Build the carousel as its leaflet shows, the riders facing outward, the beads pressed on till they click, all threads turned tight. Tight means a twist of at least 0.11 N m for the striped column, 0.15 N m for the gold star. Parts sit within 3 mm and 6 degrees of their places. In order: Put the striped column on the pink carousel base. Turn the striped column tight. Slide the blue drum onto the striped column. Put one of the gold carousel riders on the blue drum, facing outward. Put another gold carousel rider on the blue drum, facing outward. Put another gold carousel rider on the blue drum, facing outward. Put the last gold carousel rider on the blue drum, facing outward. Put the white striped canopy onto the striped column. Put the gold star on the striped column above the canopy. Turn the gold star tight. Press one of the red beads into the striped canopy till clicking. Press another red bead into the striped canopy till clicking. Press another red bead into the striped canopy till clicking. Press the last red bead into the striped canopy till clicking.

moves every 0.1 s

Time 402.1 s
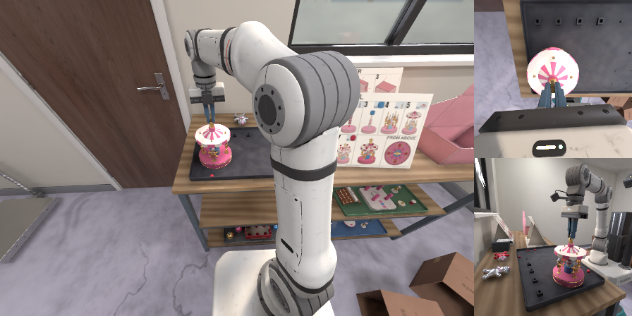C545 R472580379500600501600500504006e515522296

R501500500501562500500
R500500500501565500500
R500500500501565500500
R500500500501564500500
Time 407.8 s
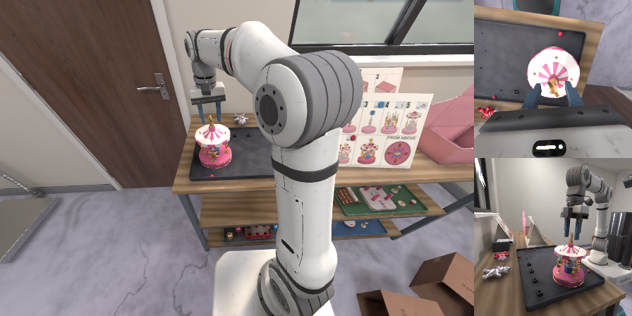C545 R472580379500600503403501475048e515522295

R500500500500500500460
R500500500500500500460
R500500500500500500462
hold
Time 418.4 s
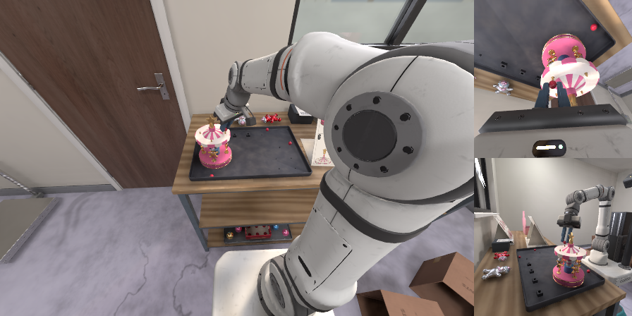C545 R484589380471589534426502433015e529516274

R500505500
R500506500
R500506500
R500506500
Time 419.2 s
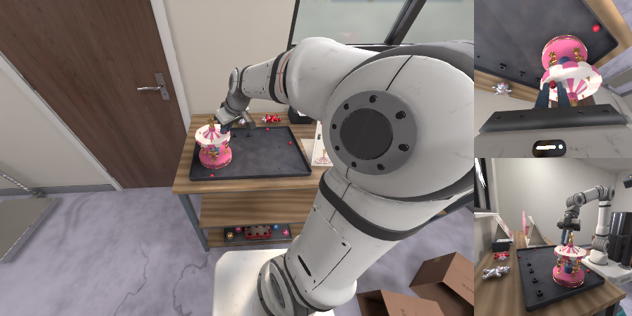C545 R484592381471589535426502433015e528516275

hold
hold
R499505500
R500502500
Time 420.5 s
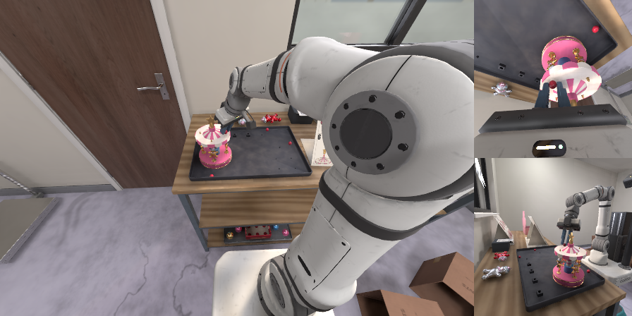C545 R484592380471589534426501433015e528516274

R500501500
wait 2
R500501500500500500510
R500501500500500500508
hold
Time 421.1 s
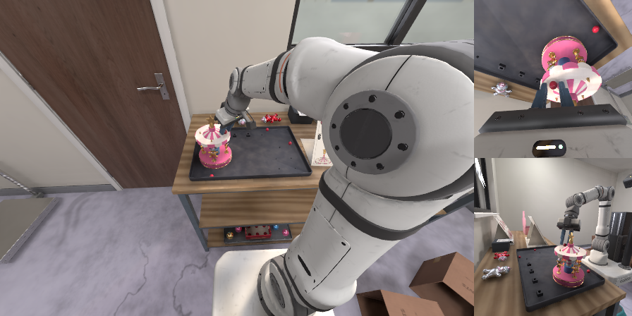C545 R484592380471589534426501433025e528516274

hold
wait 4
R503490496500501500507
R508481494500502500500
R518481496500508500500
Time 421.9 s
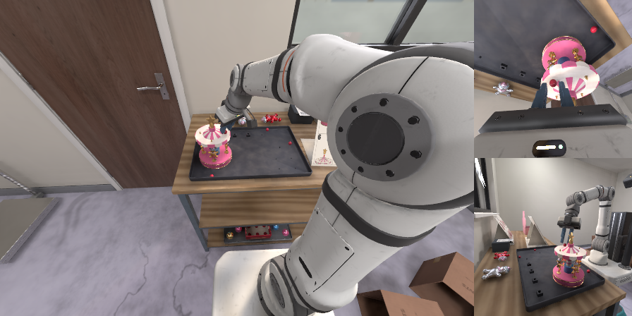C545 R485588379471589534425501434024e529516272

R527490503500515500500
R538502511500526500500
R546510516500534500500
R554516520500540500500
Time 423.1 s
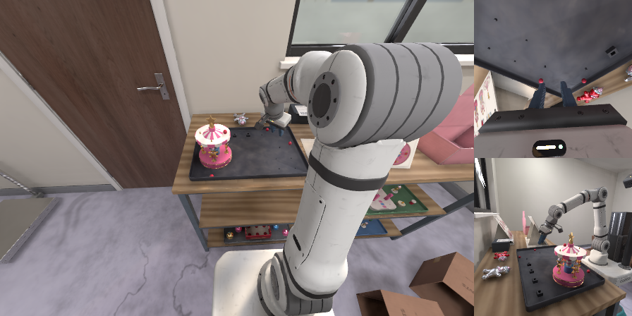C545 R545607397532590531432499574030e530520292

R542524512501535499500
R531518508501527499500
R522513506500519500500
R511506503500510500500
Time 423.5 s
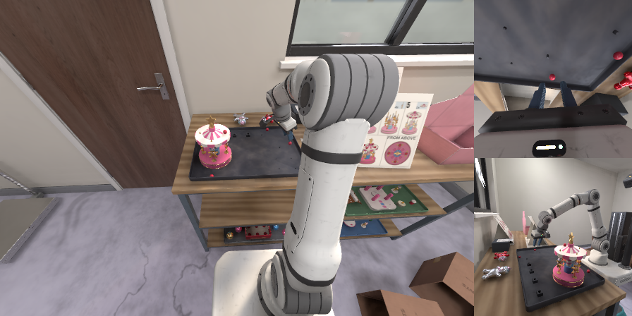C545 R559615400541590517466498594030e533525305

hold
hold
hold
R500500500
R500501500
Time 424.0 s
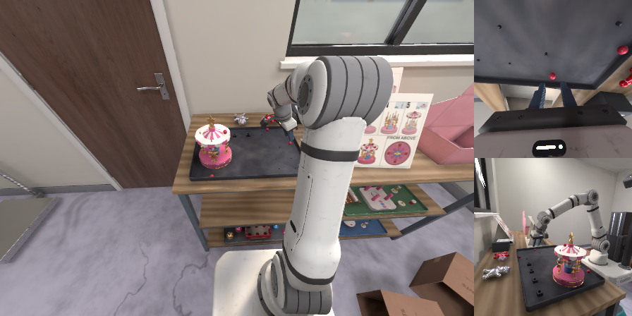C545 R560615401542590515469498595030e533525306

R503507501
R506514502499500499500
R508518502
R507518502
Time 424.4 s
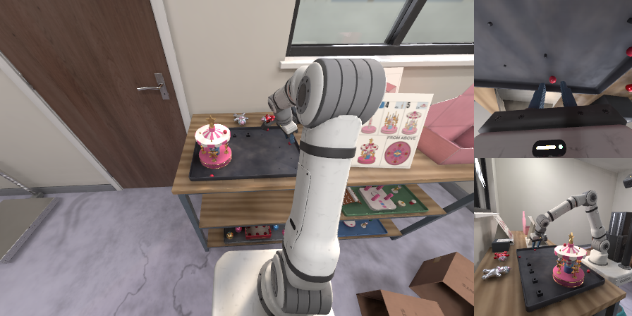C545 R562620401542589514469499595030e533527309

R507516502
R506514501
R504509501
hold
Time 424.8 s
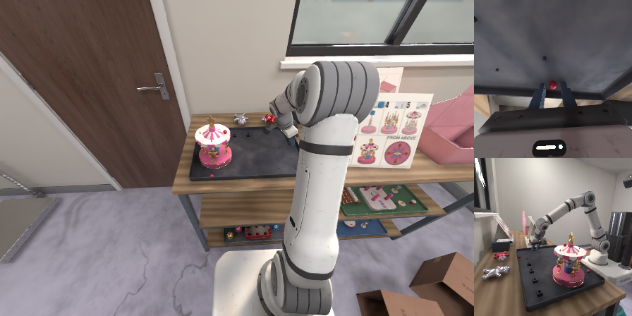C545 R564626402542589514469499595030e534528312

hold
hold
hold
R500500500500500500470
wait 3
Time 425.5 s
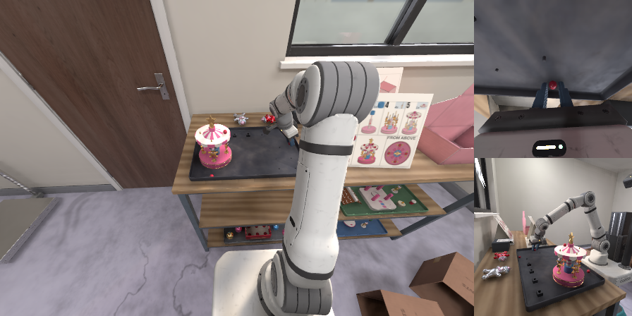C545 R564626402542589514469499595016e534528312

hold
hold
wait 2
R499491500
R497481498
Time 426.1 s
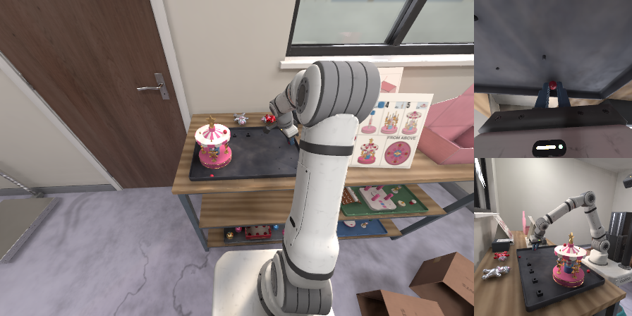C545 R564624402542589514469499595015e534528312

R487471494500498500500
R475468488500496500500
R459469482500494500500
R449473476500493500500
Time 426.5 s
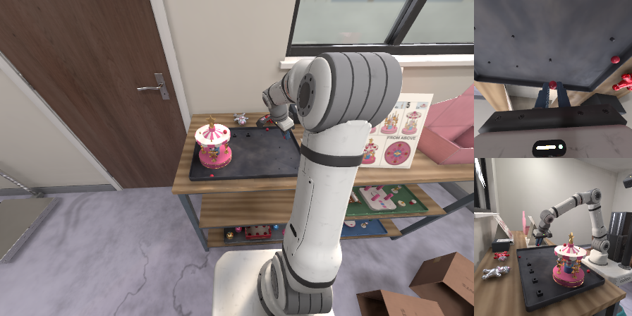C545 R552611397542589518463499593015e531523303

R444476474500492500500
R443476474500492501500
R443477474499492501500
R443477474499492501500
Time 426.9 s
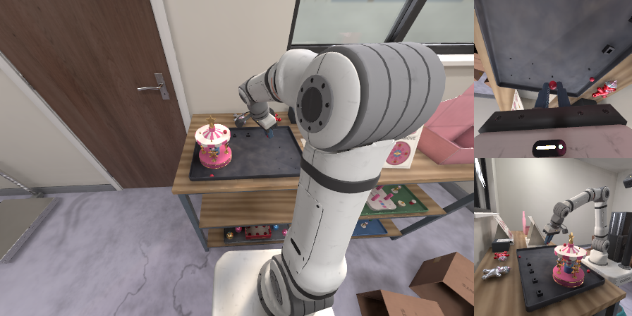C545 R529602386539589522453499588015e526519289

R443477474499492500500
R443476474500492500500
R443476474500491501500
R443477474500491501500
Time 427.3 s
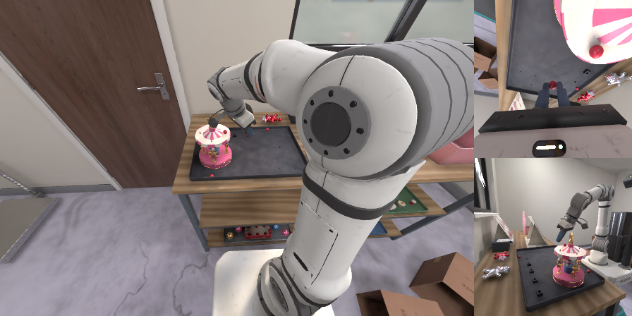C545 R506592376536589527443498582015e524517280

R443477474499492501500
R442477475499492500500
R441477477500492500500
R440479481500491500500
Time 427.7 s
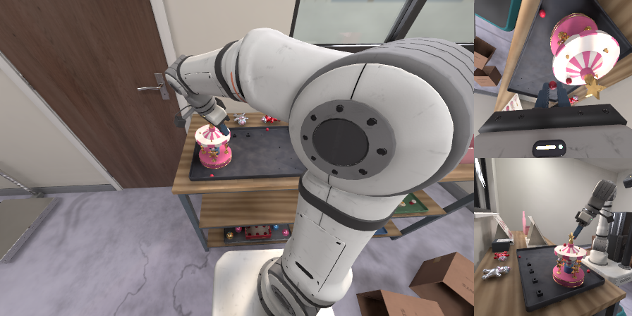C545 R482583366533589531434498575015e522517277

R441487496500490501500
R445497514499488501500
R457509532499489501500
R471516540500491500500
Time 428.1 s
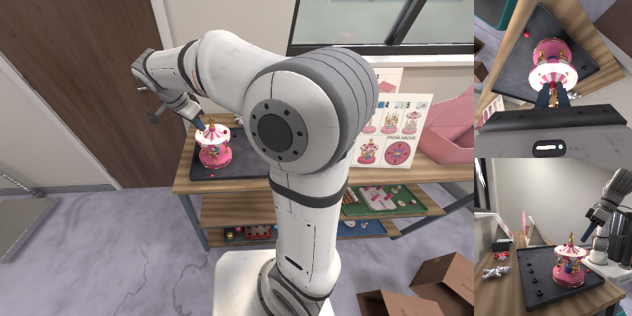C545 R463582373528590534424499565015e512520284

R485520534501494500500
R493519521
R498512508
R500505503500499500500
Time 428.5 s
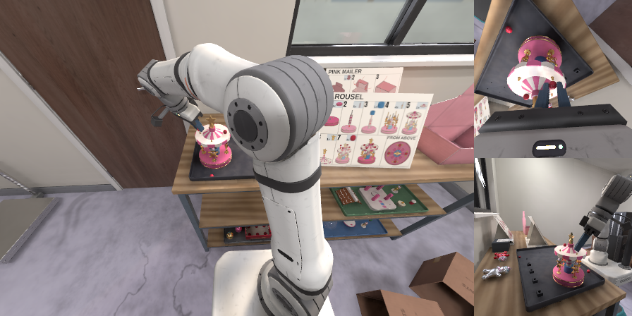C545 R460589380527589536421499562015e507523291

hold
hold
hold
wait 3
R500502499
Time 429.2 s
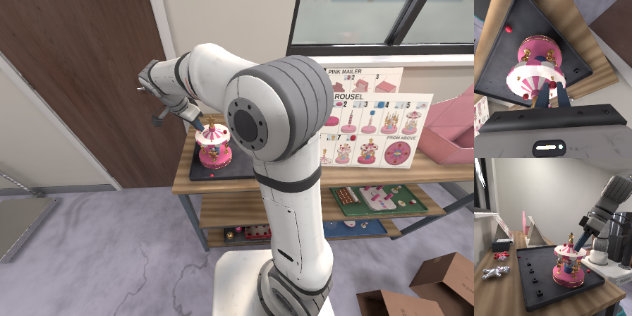C545 R460589380526589536421499561015e507523291

R500504499
R500505500
R500506500
R500506500
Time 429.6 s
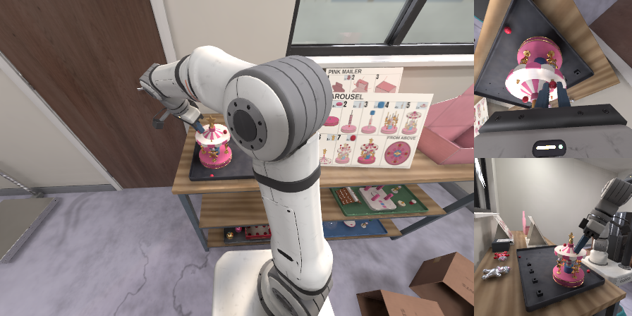C545 R460591380526589536421499561015e507523291

R500506500
R500506500
R500506500
R500508500
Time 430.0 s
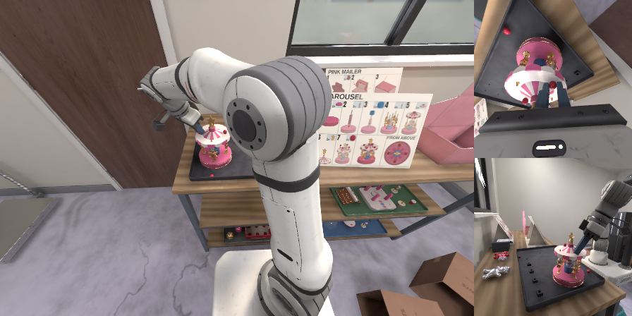C545 R460592380526589537421498561015e506523292

hold
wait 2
R501505500
R501502500
R501499500
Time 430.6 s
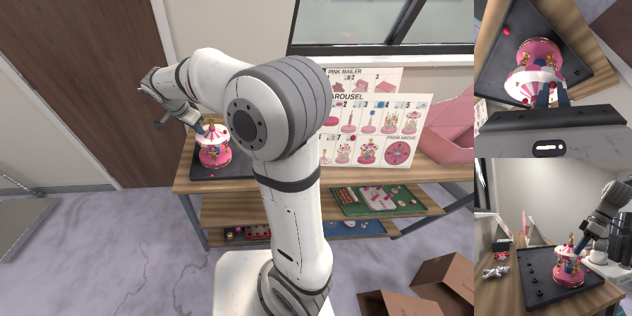C545 R460592380526589536421498561015e506523291

R500496500
R500496500
hold
hold
R500502500
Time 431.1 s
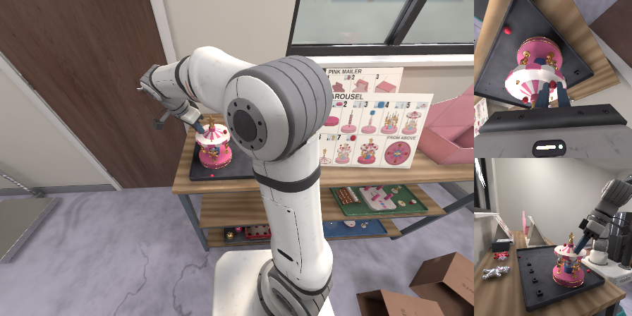C545 R460591380526589536421499561015e507523291

R500504500
hold
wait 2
R500501500500500500510
R500501500500500500508
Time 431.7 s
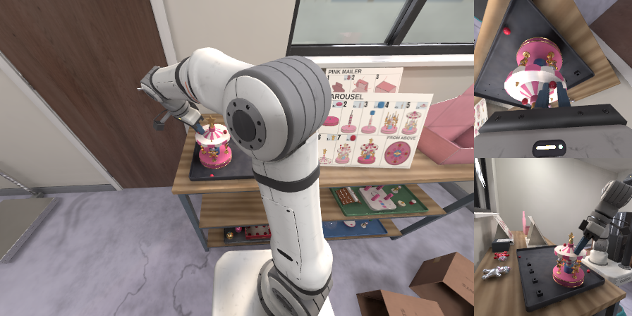C545 R460592380526589536421499561015e506523292

hold
R500500500
hold
hold
R497488496500500500507
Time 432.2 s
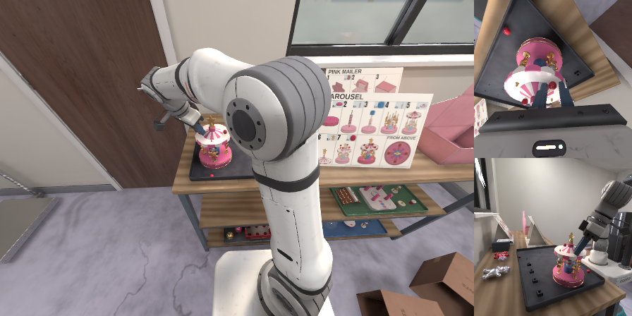C545 R460592380526589536421499561023e506523292

R492476495
R485468504499497501500
R483469520498494502500
R492478534497491502500
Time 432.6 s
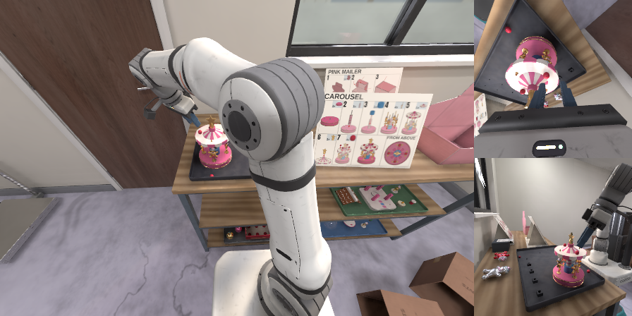C545 R455581382524590536419499558030e504524293

R507489538496488502500
R529504535496488502500
R545516530496488503500
R554523526496489503500
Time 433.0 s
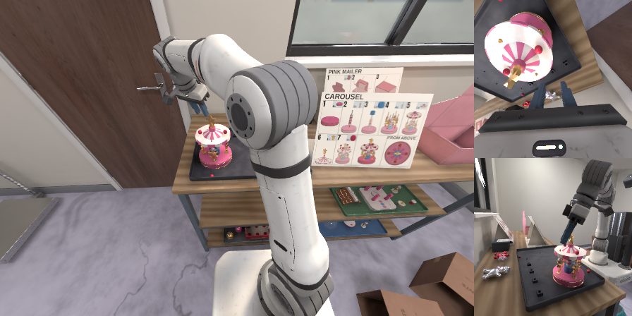C545 R464582396516593534410499544030e508525299

R555525525496489502500
R555525525496489501500
R555525524496489501500
R556525524496489501500
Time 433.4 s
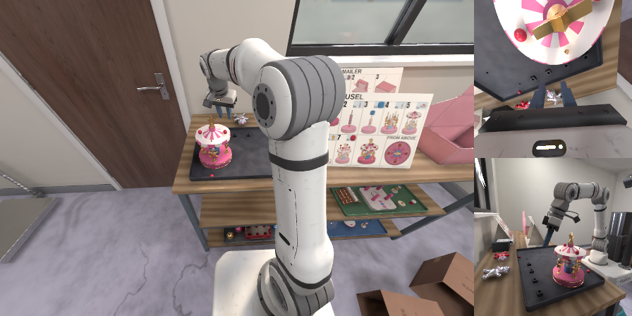C545 R487592406509595530405499530030e516525303

R556525524496489501500
R556525524496489501500
R556525524496490500500
R555525524496490500500
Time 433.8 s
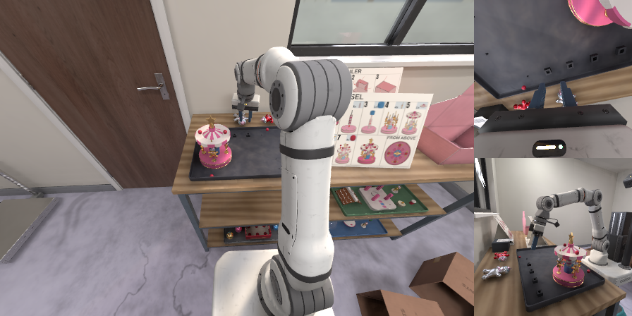C545 R510602416503597526401499515030e524528311

R555525524496489500500
R553524523496489500500
R550522521496490500500
R539518517497493500500
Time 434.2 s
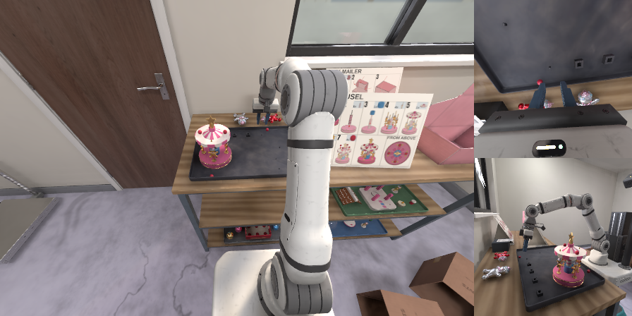C545 R531612425500598520400500500030e532534322

R528512511498495500500
R514506505
hold
hold
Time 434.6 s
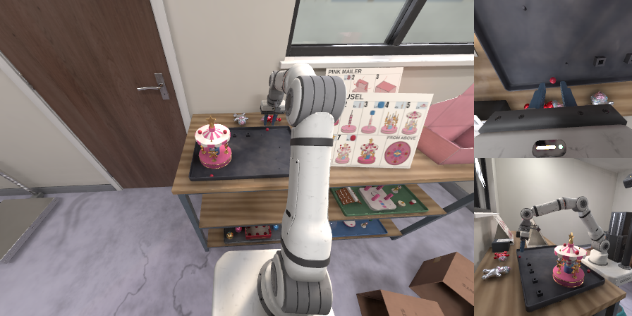C545 R539615428499598518400500495030e535538326

hold
hold
R500507502500500499500
R500515504
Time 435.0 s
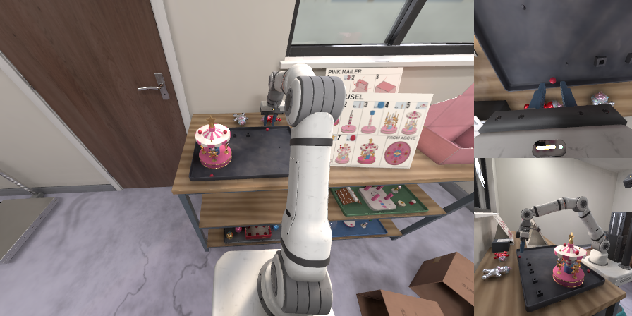C545 R539617428500598518400500496030e535538327

R500521504
R500519503
R500517503
R500515503
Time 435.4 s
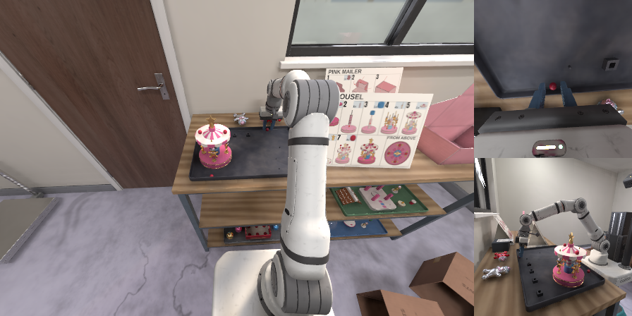C545 R539625430500598518400501496030e535540330

R500509502
R500502500501500500500
hold
hold
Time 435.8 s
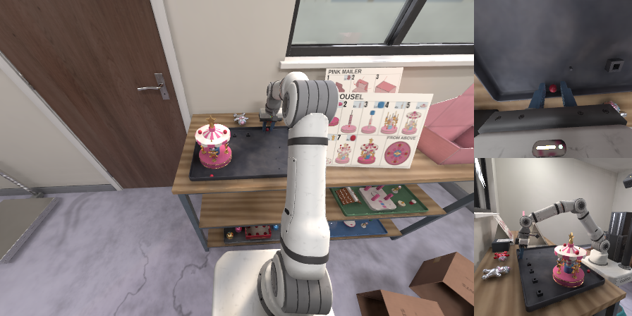C545 R539626430500598519400501496030e535541330

R500500500
R500500500500500500470
hold
hold
hold
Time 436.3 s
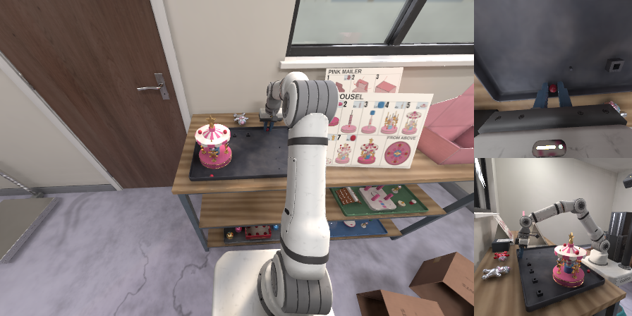C545 R539626430500598519400501496015e535541330

hold
hold
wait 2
R500491499
R499482498500499500500
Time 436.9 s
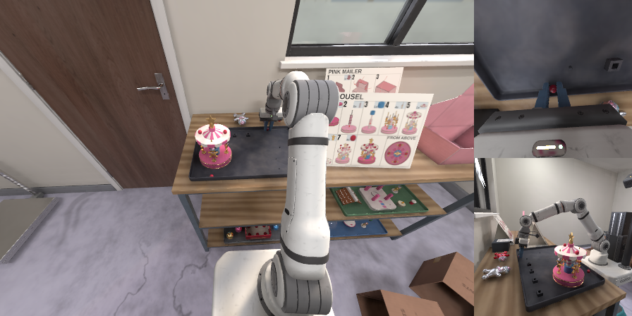C545 R539624430500598519400501496014e535541330

R492471490500498500500
R483466480500497500500
R473465467500496500500
R466468458500495500500
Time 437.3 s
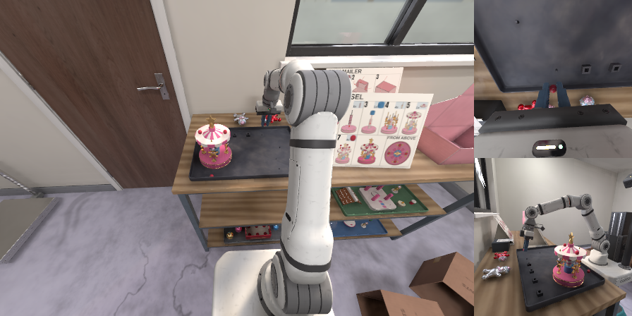C545 R531611421499598519400501491014e532534321

R463472454499495500500
R462472454499495500500
R462472454499494500500
R461472453499494500500
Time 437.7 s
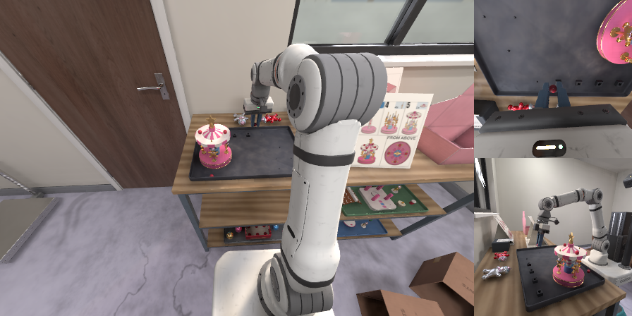C545 R515600402498598519401501483014e528524303

R461472453499494501500
R462472454499494501500
R461473454499494501500
R458476455500494500500
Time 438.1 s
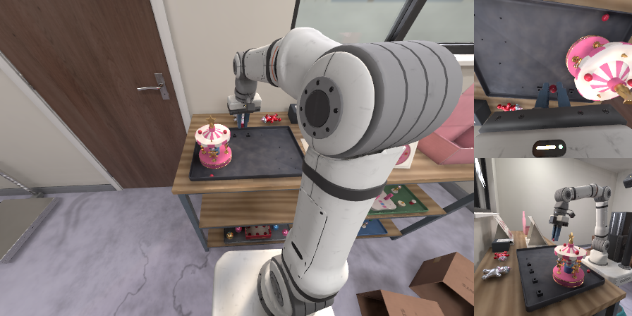C545 R500589384496598518403501475014e526518286

R454482457500494500500
R450488461499494500500
R449496467499494501500
R453503474499495501500
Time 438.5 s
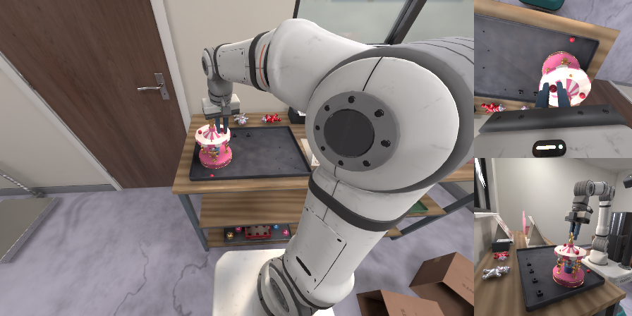C545 R480585369495598518405501467014e526517277

R466510484
R480514492499498500500
R492511497
hold
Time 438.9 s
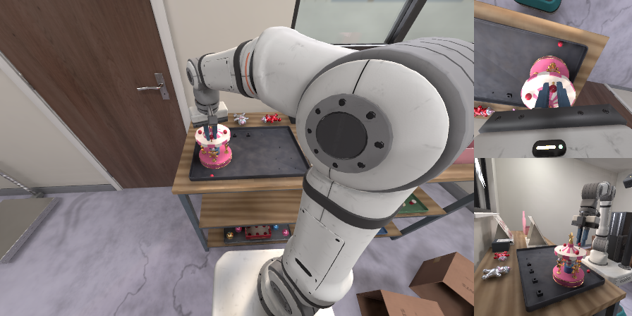C545 R473589366494598517406501465014e524517277

hold
hold
hold
R499500501
R499500502
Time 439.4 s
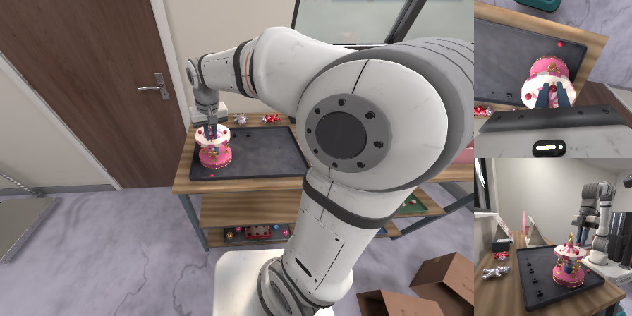C545 R472589366494598517406500465014e524517277

hold
R500502500
R500504500
R500505500
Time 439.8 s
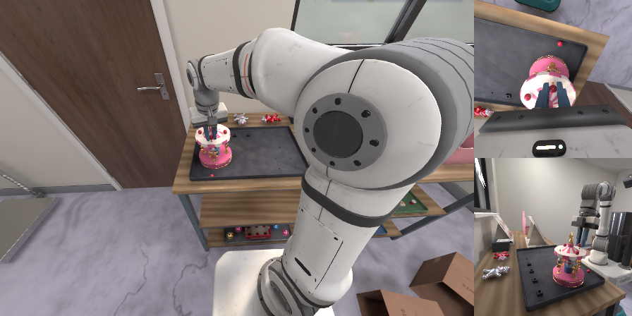C545 R472590366494598517406500465014e523517278

R500506500
R500506499
R500506500
R500506500
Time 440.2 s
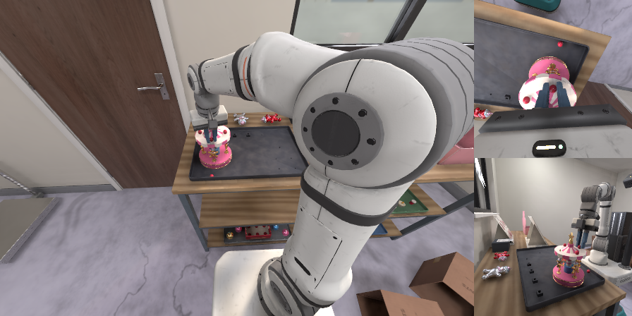C545 R472592366494598517406500465014e523517278

R500506500
R500508500500500500500
R500508500
hold
